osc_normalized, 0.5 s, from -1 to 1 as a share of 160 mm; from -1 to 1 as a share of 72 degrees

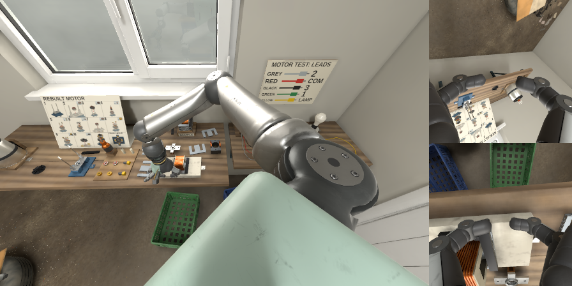R 514 -135 29, 0 0 -100, 69 72 0, 22, tips 0 -21 129, 23 102 129, 0 19 130, -23 102 130. L 515 448 197, 58 28 -77, 34 77 54, 38, tips 0 29 129, 23 -103 129, 0 -27 131, -23 -101 131. Base. Head -45 49. Camera 110 -54 676, 47 -47 -75, -71 -71 0

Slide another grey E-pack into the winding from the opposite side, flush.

[0.012, -0.010, 0.032, 0.000, 0.000, 0.000, 0.64, 0.000, -0.010, 0.000, 0.000, 0.000, 0.000, 0.000, 0.000, 0.000, 0.000, 0.000, 0.000, 0.000, 0.000, 0.000, 0.000, 0.000, 0.000, 0.39, 0.000, 0.000, 0.000, 0.000, 0.000, 0.000, 0.000, 0.000, 0.000, 0.000, 0.000, 0.000, 0.000, 0.000, 0.000, 0.000, 0.000]
